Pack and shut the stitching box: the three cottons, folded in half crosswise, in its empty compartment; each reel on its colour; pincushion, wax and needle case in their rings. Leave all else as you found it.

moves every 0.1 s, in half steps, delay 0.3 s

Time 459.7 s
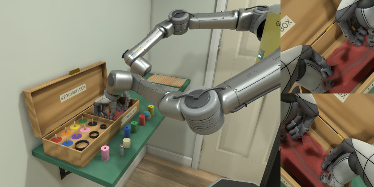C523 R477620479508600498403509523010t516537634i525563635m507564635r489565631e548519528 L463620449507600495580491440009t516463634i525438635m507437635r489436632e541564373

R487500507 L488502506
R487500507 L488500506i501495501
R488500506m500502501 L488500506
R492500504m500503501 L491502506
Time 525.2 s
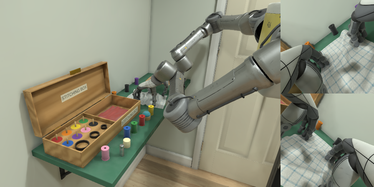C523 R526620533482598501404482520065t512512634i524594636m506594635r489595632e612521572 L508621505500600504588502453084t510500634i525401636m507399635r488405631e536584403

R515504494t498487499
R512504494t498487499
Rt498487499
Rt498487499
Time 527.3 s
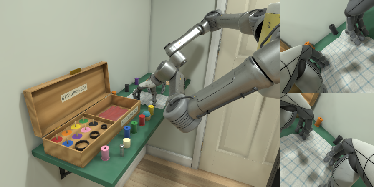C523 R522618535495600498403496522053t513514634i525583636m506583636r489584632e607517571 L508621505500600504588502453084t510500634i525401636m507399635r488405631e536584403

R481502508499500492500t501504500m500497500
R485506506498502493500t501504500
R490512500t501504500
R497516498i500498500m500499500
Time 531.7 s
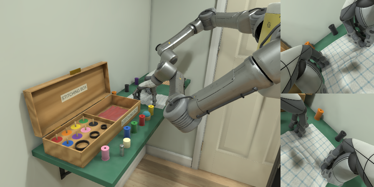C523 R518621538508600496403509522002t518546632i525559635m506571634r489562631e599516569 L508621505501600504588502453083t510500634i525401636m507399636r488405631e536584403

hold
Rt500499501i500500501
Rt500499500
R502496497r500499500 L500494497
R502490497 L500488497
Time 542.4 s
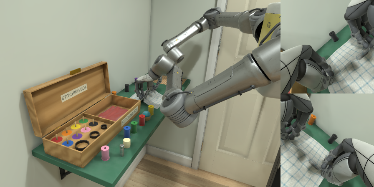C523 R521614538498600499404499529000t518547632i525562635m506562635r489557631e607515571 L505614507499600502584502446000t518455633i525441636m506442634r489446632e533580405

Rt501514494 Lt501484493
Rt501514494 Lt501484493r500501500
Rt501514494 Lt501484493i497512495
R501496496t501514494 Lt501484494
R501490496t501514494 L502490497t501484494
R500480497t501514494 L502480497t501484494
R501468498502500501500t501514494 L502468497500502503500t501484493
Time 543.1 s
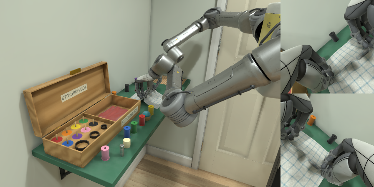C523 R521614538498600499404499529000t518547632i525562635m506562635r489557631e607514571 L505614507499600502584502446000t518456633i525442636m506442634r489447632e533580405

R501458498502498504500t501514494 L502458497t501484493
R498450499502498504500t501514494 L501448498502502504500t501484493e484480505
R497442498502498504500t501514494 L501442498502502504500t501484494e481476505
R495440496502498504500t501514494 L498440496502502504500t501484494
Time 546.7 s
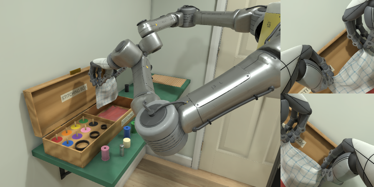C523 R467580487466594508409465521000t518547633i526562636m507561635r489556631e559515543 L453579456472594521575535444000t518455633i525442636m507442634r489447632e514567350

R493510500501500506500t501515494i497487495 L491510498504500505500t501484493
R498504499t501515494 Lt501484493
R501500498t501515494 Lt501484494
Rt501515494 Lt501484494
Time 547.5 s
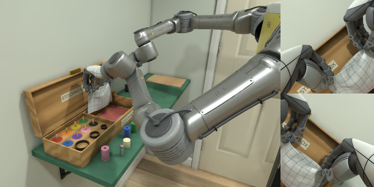C523 R462584485460591509411459521000t518547633i525563636m507561635r489555631e558519540 L448584455467591525573541445000t518455633i525442636m507442634r489447632e516570349

R503498502t501515494 L504498501t501484494
Rt501515494 Lt501484494
Rt501515494 Lt501484494
Rt501515494 L502498501t501484493
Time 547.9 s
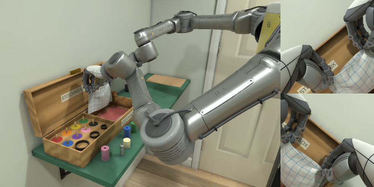C523 R462584486460591509411459521000t518547633i525563636m507561635r489555631e558519541 L448584455467591525573541445000t518455633i525442636m507442634r489447632e516571349

Rt501515494 Lt501484493
Rt501515494 Lt501484493
R503498500t501515494 Lt501484494
Rt501515494 Lt501484494
R503502500t501515494 L503500500t501484494
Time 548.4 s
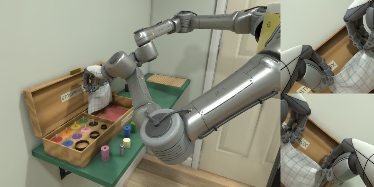C523 R462585486460591509411459521000t518547633i525563636m507561635r489555631e558519541 L448584455467591525573541445000t518455633i525442636m507442634r489447632e516571349

R500506500t501515494 L500504500t501484493
R500510500t501515494 L500512500t501484493
R499516502502500501500t501515494 L499518502t501484493
R499520502t501515494 L500520503502500501500t501484494
R500524500500500503500t501515494 L500522500t501484494
R507524498499500502500t501515494 L505522496t501484494
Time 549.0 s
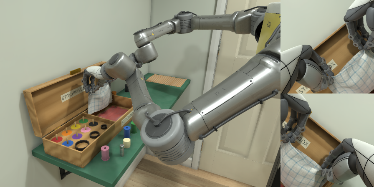C523 R462586486460591509411459521000t518547633i525563636m507561635r489555631e557521540 L448586455467591525573541445000t518455633i525442636m507442634r489447632e517572350

R512522497498500499500t501515494 L512522494498500499500t501484493
R518518493500500497500t501515494 L518520493497500498500t501484493
R520518490499500494500t501515494 L519518492497500498500t501484493
R520518490t501515494 L522518491498500496500t501484494
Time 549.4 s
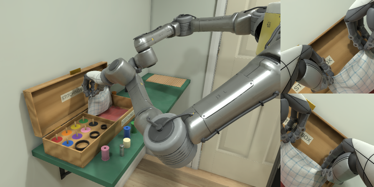C523 R462592486460591509411459521000t518547633i525563636m507561635r489555631e558525540 L448592455467591525573541445000t518455633i525442636m507442635r489447632e519575350

R520518490499500494500t501515494 L522518491498500496500t501484494e502502491
R522518491t501515494 L519518492498500496500t501484494e502500491
R522518491498500496500t501515494 L519516492495500496500t501484493e504504495
R520518490499500494500t501515494 L522518491495500496500t501484493e505506496
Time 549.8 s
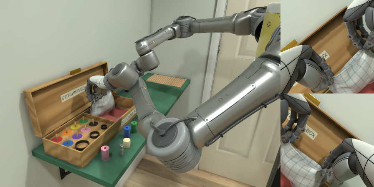C523 R466596484463592509410462521000t518547633i525563636m507561635r489555631e558527540 L452596454470592523574538444000t518455633i525442636m507442634r489447632e521576347

R519518492499500494500t501515494 L522518491496500495500t501484493
R519520492499500494500t501515494 L519520492496500495500t501484494
R519520492499500494500t501515494 L519520492496500495500t501484494
R519520492498500493500t501515494 L519518492496500495500t501484494
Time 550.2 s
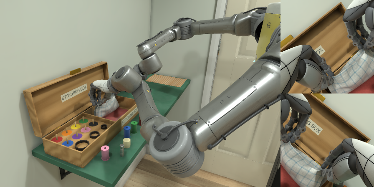C523 R470600482466594508409465521000t518547633i525563636m507561635r489555631e558529539 L456600452472594521575535443000t518455633i525442636m507442634r489447632e522577346

R519518492498500493500t501515494 L519518492496500495500t501484493
R522518491499500494500t501515494 L520518493496500495500t501484493
R522518491499500494500t501515494 L522518491496500495500t501484493
R522516491498500493500t501515494 L522518491495500494500t501484493
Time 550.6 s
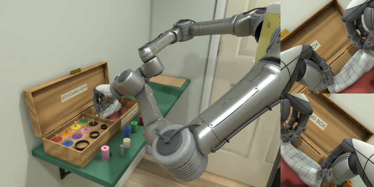C523 R474605480470595507407470522000t518547633i525563636m507561635r489555631e558531539 L460605450476595518576530443000t518455633i525442636m507442635r489447632e524579344

R520514490499500492500t501515494 L522516491495500494500t501484494
R523514490499500492500t501515494 L522514491495500494500t501484494
R523514490497500490500t501515494 L523514490495500494500t501484494
R520514490497500490500t501515494 L520512490495502494500t501484493
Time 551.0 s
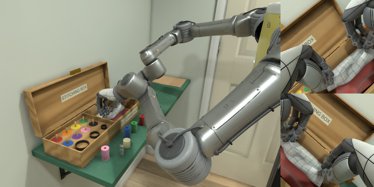C523 R478609478475597506406474522000t518547633i525563636m507561635r489555631e558532538 L464609448480597516577525442000t518455633i525442636m507442634r489447632e525580343

R516510492498500493500t501515493 L518508493495500494500t501484493
R514506495498500496500t501515493 L512506494495500496500t501484493
R511504496500500497500t501515494 L510504497497500498500t501484493
R507502498t501515494 Lt501484494
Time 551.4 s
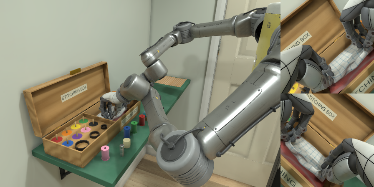C523 R482613476481598505404481523000t518547633i525563636m507561635r489555631e558533538 L468612446484598512578520441000t518455633i525442636m507442634r489447632e526580342

Rt501515494 Lt501484494
Rt501515494 L503498500t501484493
Rt501515494 Lt501484493
Rt501515494 Lt501484493
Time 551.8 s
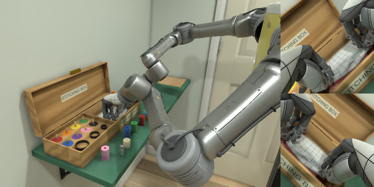C523 R484614476483598504404482523000t518547633i525563636m507561635r489555631e558534538 L470613445486599510579517441000t518455633i525442636m507442634r489447632e526580342

Rt501515494 Lt501484494
Rt501515494 Lt501484494
Rt501515494 Lt501484494
Rt501515494 Lt501484493
Rt501515494 Lt501484493
Rt501515494 Lt501484493
Rt501515494 Lt501484493
Rt501515494 Lt501484494
Rt501515494 Lt501484494
Rt501515494 Lt501484494
Rt501515494 Lt501484493
Rt501515494 Lt501484493
Rt501515494 Lt501484493
Rt501515494 Lt501484493
Rt501515494 Lt501484494
R503500500500500497500t501515494 L503500500500500497500t501484494
R504502498498500496500t501515494 L504502498498500496500t501484494
R504502498498500496500t501515494 L504502498497500498500t501484493
R506502499498500496500t501514494 L503502500497500498500t501484494
R503500500500500497500t500509497i499490497m500496499r500502500 Lt501489496i499508497m500503499r500498500
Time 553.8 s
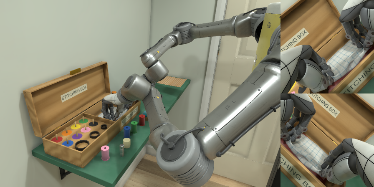C523 R484614475484599504404484523000t518547633i525563636m507561635r489555631e558533538 L470614445488599510579516441000t518455633i525442636m507442634r489447632e525580342

Rt499499500i500496499m500499500r500505500 L502498501498500499500t500499499i500501498m500499500r500493500
R500498500500500497500t499492501i500499499m500501500r500507500 L502498501498500499500t499505501i500496500m500496501r500492500
Li499497500r500493500
R502498501t499491501i500503500m500503500r500505500 L500498500500500497500t499507501i500495500m500495500r500494500
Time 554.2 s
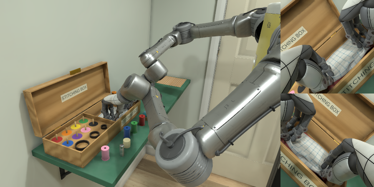C523 R484615475487599503404486523000t518546633i525562636m507561635r489557631e557533538 L470614445489599508579513440000t518455633i525441635m507442635r489445631e525579342

R502498501t499496501r500502500 Lt499504501i500498500m500497500r500497500
R500498500500500497500t499497500i500504500m500503500r500503500 L500498500498500499500t499504500i500497500m500497500r500496500
R500498500
R500498500t500497500i500503500m500503500r500503500 L502498501498500499500t500503500i500496500m500497500r500496500
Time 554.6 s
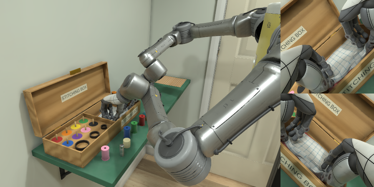C523 R484615476488599503403487523010t516537634i525563635m507563635r489564631e557533538 L470614445491599508579512440009t516462634i525437635m507436635r489436631e524579343

R502498501498500499500t500498500 L502496501t500501500i500498500m500498500r500499500
R502492501t500498500i500502500m500502500r500502500 L502492501t500502500i500498500m500498500r500498500
R499486502t500498500i500502500m500502500r500502500 L500486500t500502500i500498500m500498500
R500478500 L500478500
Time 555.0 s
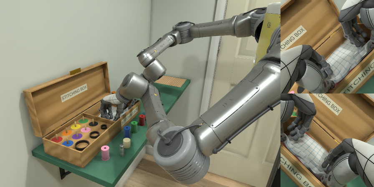C523 R484615476490599502403489523016t516534634i525567635m507566635r489567631e557533537 L470614445492599506579511440015t516465634i525433635m507433635r489433631e523578343

R500472500t500498500i500502500m500502500r500502500 L499472502t500502500i500498500m500498500r500498500
R499466502 L499466502e483480502
R500464503502500501500t500498500i500502500m500502500r500502500 L499462502t500502500i500498500m500498500r500498500
R502462504 L500462500
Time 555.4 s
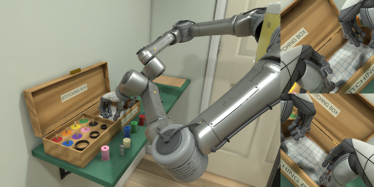C523 R483611476490599502403489523020t516532634i525569635m507569635r489569631e557530538 L469611445492599506579511440020t516467634i525431635m507431635r489431631e522577344

R502462504t500498500i500502500m500502500r500502500 L500462500502500501500t500502500i500498500m500498500r500498500
R502460504m500502500r500502500 L502460501t500502500m500498500r500498500
R504462505500500503500t500498500i500502500m500502500r500502500 L502462501502500501500t500502500i500498500m500498500r500498500
R502462507t500498500i500502500m500502500r500502500 L500462500t500502500i500498500m500498500r500498500
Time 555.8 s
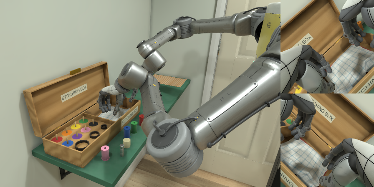C523 R483603477489599503403489523024t515530634i525571635m507571635r489571631e557525539 L469603446491599507579511440024t515469634i525429635m507429635r489429631e519573343

R505464506500500503500t500498500m500502500r500502500 L500462500500500503500t500502500r500498500
R505468504t500498500i500502500 L502466501500500503500t500502500i500498500m500498500r500498500
R504474505m500502500r500501500 L502474501
R503480502502500501500r500501500 L503482500t500501500
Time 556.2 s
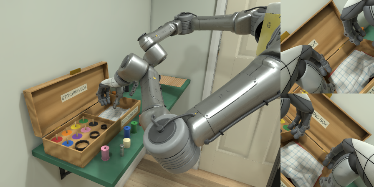C523 R483595478487599503403487523029t515528634i525573635m507573635r489574631e559520542 L468595446490599508579513440029t515472634i525427635m507427635r489426631e517570343

R502488501 L503488500
L501492498502500501500
hold
R503498500
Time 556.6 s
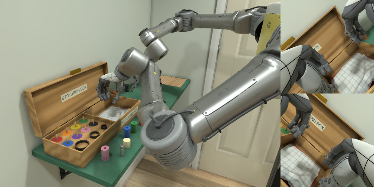C523 R484591479486599504404486523031t515527634i525575635m507575635r489575631e559518542 L469591446489599508579513440031t515473634i525425635m507425635r489425631e516569344

L502498501
Rt500501500i500499500m500498500r500499500
R500502500498500499500t500504500m500499500
R496508499t501508498i499497499m500498499r500497500
R492516501500502497500t500502500i500498500m500497500
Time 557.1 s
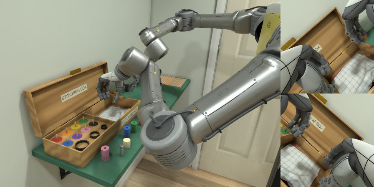C523 R484591479486599504404486523031t515527634i525575635m507575635r489575631e559517542 L468591446489599509579514440031t515473634i525425635m507425635r489425631e516569343

R489522502498504496500t500501500i500500501m500499500r500496500
R486526502496506495500t500506499i500497500m500498500r500496500
R483528502496506495500t500500501i500499500m500498500
R482530501498506496500t500501501i500496500m500496500r500495500 L503498500
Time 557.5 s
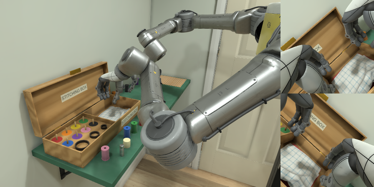C523 R482595479489599503404489524024t515531634i525573635m507572635r489572631e558519541 L468591446489599509579514440031t515473634i525425635m507425635r489425631e516569343

R483530502498506496500t500501501i500494500m500496500r500495500
R483530502496506495500t501504500i500496500m500496500r500495500
R483530502496504495500t501505500i500495500m500496500r500495500
R483530502498504496500t501504500i500496500m500496500r500495500
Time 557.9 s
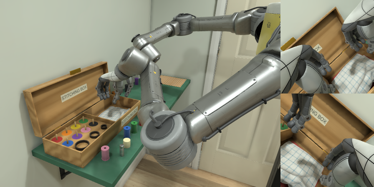C523 R478601479493600501404493529018t516534634i525568635m507568635r489566631e556524538 L468591446489599509579514440031t515473634i525425635m507425635r489425631e516569343

R486532502498504496500t501504500i500495500m500495500r500495500
R492540501500504497500t501504500i500495500m500495500r500494500
R498546499t501504500i500495500m500495500
R504540498t501504500i500495500m500495500
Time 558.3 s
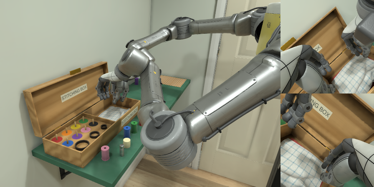C523 R474609480497600499405498532006t517540634i525562635m507563635r489560632e554528534 L468591446489599509579514440031t515473634i525425635m507425635r489425631e516569343

R507530498t501504500i500496500m500495500
R510518497t500505499i500497499m500499500
R508508499t501512496i499493497m499497498
R506502499t502519493i498489496m499495498r500496500
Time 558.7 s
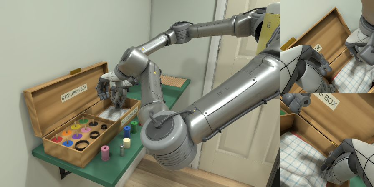C523 R474617479498600499406498533000t517544634i525557636m507556635r489555632e553533532 L468591446489599509579514440031t515473634i525425635m507425635r489425631e516569343

Rt502519492i497488496m500494498
Rt502518492
R503498500t502518493m500496498
Rt502517493i497487495
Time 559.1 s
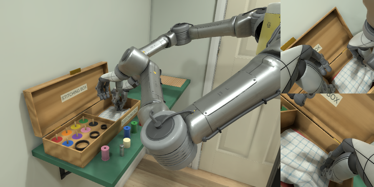C523 R475619479498600499406498533000t518548634i526556636m506554635r489552632e553534532 L468591446489599509579514440031t515473634i525425635m507425635r489425631e516569343

R506498499t502518493
R507498498t502518493m499496498
R508498496t502518493
R510498497t502518492i497486494m500495498
R512498497t502518492
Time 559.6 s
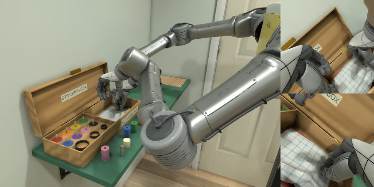C523 R475619479498600499406498533000t518549634i526556636m506554635r489551632e554534532 L468591446489599509579514440031t515473634i525425635m507425635r489425631e516569343

R514498495t502518492
R515498494t502518492
R514498495t502518492i495488495
R511498496t502518492
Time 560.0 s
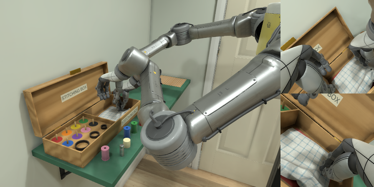C523 R477619478498600499406498533000t518549634i527555636m507553635r489551632e554534533 L468591446489599509579514440031t515473634i525425635m507425635r489425631e516569343

R509498494t502518492
R508498496t502518493i495487495
Rt502518493
Rt502518492
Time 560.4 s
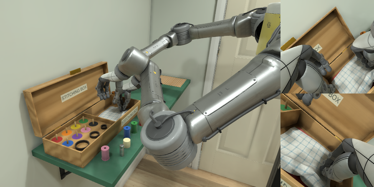C523 R479619477498600499406498533000t518549634i527556636m507553635r489551632e554534533 L468591446489599509579514440031t515473634i525425635m507425635r489425631e516569343

R503498500t502519492i497485494
Rt502519492
Rt502519492
Rt502518492
R503498500498500499500t502518492
R506498499t502518492
R506498499498500496500t502518492
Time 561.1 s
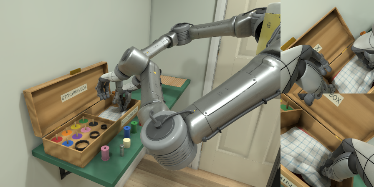C523 R480619477498600499406498533000t518549634i526556636m507553635r489551632e554534533 L468591446489599509579514440031t515473634i525425635m507425635r489425631e516569343

R506498499498500493500t502518492
R507498498497500490500t502518492
R508498496496500492500t502518492
R508498496496500492500t502518492
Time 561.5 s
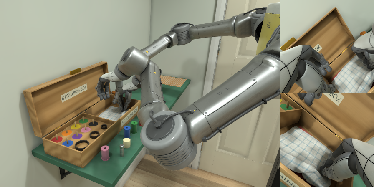C523 R480619476501600498406502533000t518549634i526556636m507553635r489551632e554534533 L468591446489599509579514440031t515473634i525425635m507425635r489425631e516569343

R507498498497500490500t502518492
R507498498497500490500t502518492
R507498498498500493500t502518492
R507498498498500493500t502518492
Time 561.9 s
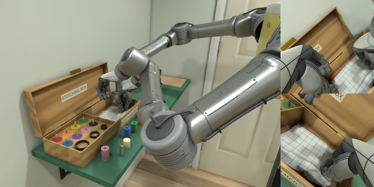C523 R482619476508600496406509533000t518549634i526556636m507553635r489551632e554533533 L468591446489599509579514440031t515473634i525425635m507425635r489425631e516569343

R507498498498500493500t502518492
Rt502518492
Rt502518492
R504496501498500499500t502518492
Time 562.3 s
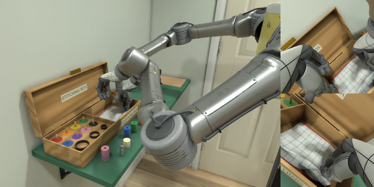C523 R483619475513599494407515533000t518549634i526556636m507553635r489551632e554533533 L468591446489599509579514440031t515473634i525425635m507425635r489425631e516569343

Rt502518492
R503498500500500500500t502518492
Rt502518492
Rt502518492
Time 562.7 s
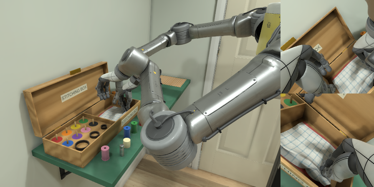C523 R483619475514599493407516532000t518549634i526556636m507553635r489551632e554533533 L468591446489599509579514440031t515473634i525425635m507425635r489425631e516569343

R504498498500500497500t502518492
R507498498499500494500t502518492
R508498499498500493500t502518492
R508498499498500493500t502518492
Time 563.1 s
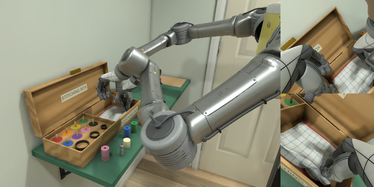C523 R484619475515599493407516532000t518549634i526556636m507553635r489551632e554533533 L468591446489599509579514440031t515473634i525425635m507425635r489425631e516569343

R506498499t502518492
Rt502518492
Rt502518492
Rt502518492
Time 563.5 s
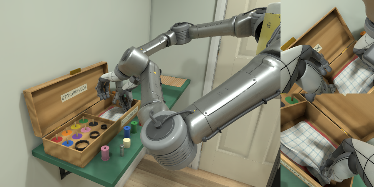C523 R485619474519598492408521532000t518549634i526556636m507553635r489551632e554533532 L468591446489599509579514440031t515473634i525425635m507425635r489425631e516569343

R503494500t502518492
R502484501500500503500t502518492
R502470501501500506500t502518492
R502454501503500510500t502518492
R502442504504500511500t502518493
R507440513504500511500t501511495i497491496m499498498r500503500
